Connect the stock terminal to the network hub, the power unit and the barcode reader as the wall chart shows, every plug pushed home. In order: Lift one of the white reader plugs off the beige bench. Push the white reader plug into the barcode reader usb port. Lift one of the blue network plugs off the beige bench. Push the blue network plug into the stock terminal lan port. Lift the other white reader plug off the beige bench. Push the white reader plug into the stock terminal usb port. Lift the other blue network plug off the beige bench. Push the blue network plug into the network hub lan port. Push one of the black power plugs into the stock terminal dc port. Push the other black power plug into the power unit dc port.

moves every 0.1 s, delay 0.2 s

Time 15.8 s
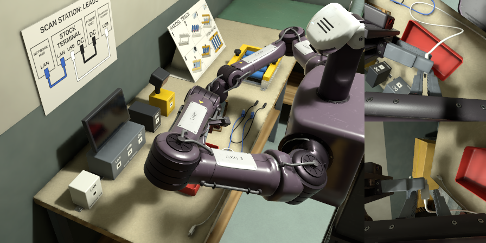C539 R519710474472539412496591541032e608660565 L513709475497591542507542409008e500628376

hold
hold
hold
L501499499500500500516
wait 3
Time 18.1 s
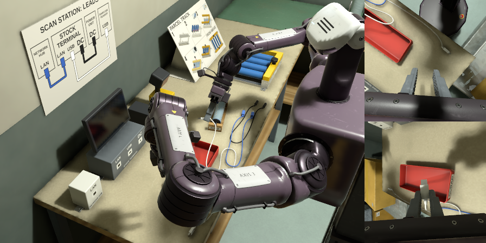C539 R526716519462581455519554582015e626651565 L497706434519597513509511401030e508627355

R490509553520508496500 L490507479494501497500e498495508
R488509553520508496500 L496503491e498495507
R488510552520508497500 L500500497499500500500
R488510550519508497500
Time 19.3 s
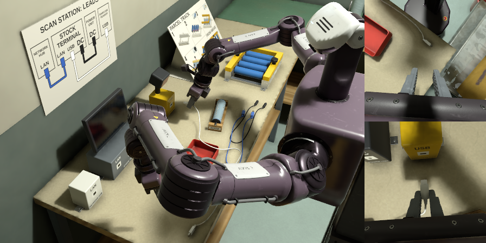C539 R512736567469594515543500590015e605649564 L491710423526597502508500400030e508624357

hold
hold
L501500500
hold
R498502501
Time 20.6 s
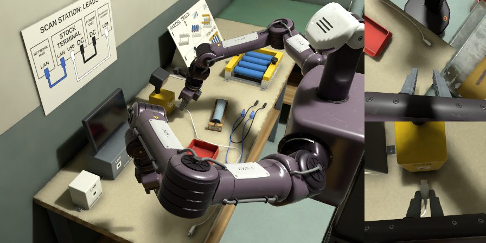C539 R503743572469594515543500590015e595651562 L491710423526597502508500400030e508624357

hold
hold
hold
hold
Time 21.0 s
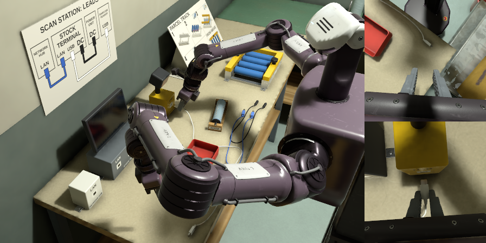C539 R502743572469594515543500590015e594652562 L491710423526597502508500400030e508624357

hold
R501499500
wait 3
R500499500
R499500501500501500500
R497500502
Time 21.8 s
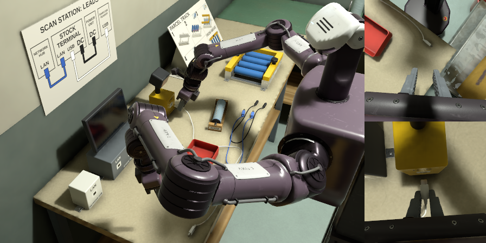C539 R502743573469594515543500590015e594652562 L491710423526597502508500400030e508624357

R496499502
R496499501
R497500501
R497499502
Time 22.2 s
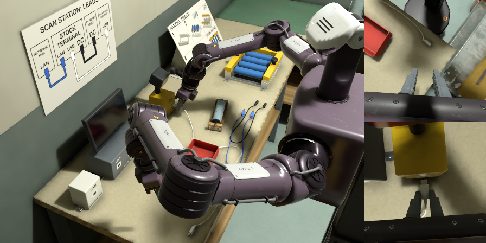C539 R500744574469594515544500590015e592652561 L491710423526597502508500400030e508624357

R497499502
R497499502
R496498502
R494498503
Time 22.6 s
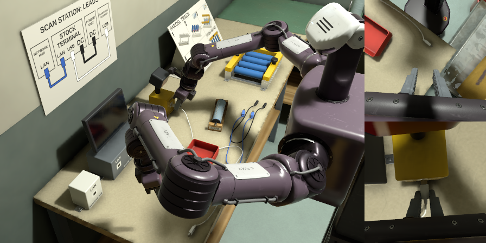C539 R499744574470594515544500590015e591652560 L491710423526597502508500400030e508624357

R493498504
R492499504
R491499505
R490499505
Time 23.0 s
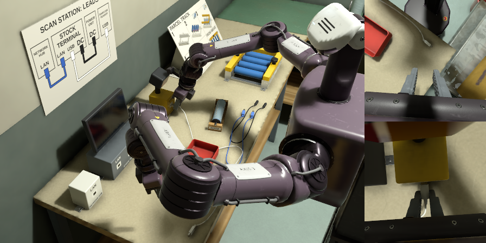C539 R498744575471595514544500590015e588653559 L492710423526597502508500400030e508624357

R491498505
R489499506
R487499507
R499500501501500501500
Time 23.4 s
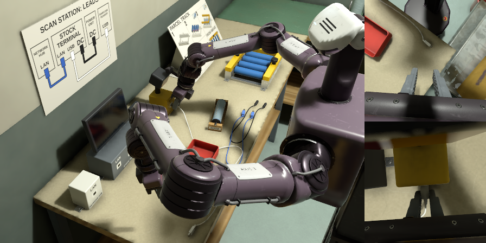C539 R497744575471595514544500590015e586653558 L492710423526597502508500400030e508624358

R499500501501500502500
hold
hold
hold
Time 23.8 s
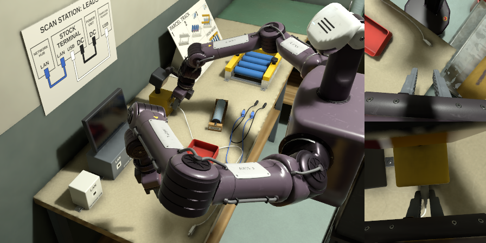C539 R497744575471595515544500590015e587653559 L491710423526597502508500400030e508624358

hold
R501500500500500500500
hold
hold
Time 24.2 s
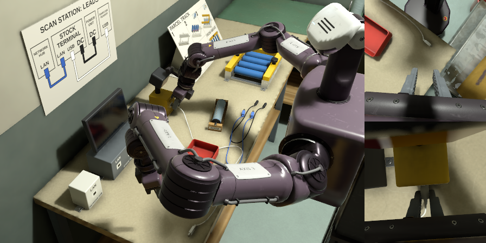C539 R497744575471595515544500590015e587653559 L491710423526597502508500400030e508624358

hold
R501499499
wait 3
R502499500500500500517
hold
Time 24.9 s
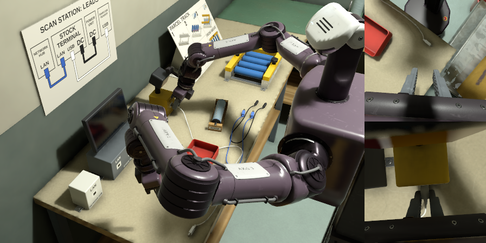C539 R497744575471595515544500590015e588653559 L491710423526597502508500400030e508624357

hold
hold
R501499499
hold
R501497499
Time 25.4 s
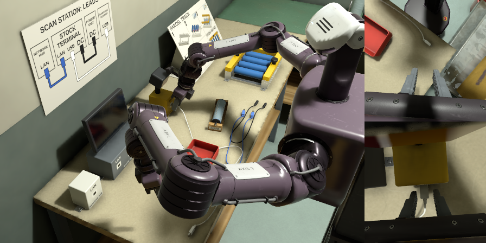C539 R497744575471595515544500590032e588653559 L491710423526597502508500400030e508624357

R503486498501499502500
R506473497501497502500
R514463495501494499500
R522460493501491497500
